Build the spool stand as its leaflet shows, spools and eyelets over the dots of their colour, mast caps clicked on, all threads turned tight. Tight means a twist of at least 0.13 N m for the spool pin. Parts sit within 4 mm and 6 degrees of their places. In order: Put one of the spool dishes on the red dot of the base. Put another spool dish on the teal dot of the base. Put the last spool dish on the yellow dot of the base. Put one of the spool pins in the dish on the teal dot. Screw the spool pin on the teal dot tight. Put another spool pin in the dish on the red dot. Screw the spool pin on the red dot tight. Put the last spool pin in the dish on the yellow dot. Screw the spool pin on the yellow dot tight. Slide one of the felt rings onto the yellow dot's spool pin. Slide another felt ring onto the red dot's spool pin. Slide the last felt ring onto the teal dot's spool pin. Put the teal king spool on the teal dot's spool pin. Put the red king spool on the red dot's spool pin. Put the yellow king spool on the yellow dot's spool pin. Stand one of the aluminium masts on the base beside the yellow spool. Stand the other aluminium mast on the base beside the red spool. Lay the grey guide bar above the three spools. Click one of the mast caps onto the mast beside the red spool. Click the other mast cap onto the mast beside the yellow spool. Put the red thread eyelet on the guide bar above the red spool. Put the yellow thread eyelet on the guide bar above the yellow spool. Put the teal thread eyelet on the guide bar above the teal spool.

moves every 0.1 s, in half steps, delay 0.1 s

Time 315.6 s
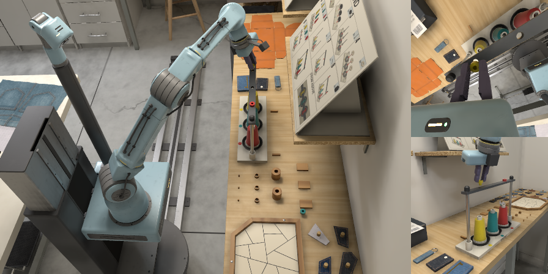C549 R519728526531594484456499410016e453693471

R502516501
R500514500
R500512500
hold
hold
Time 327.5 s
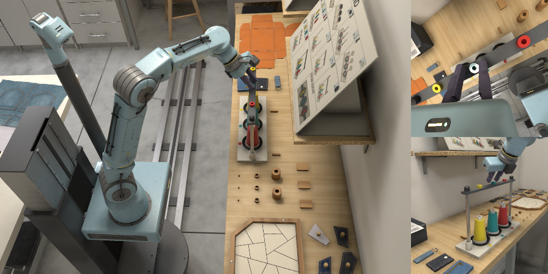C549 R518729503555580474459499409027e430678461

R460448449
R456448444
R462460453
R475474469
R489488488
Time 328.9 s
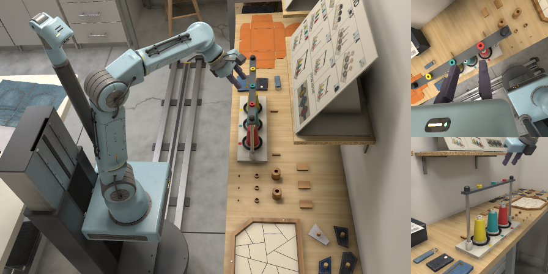C549 R506715489555580475459499409037e413672452

done
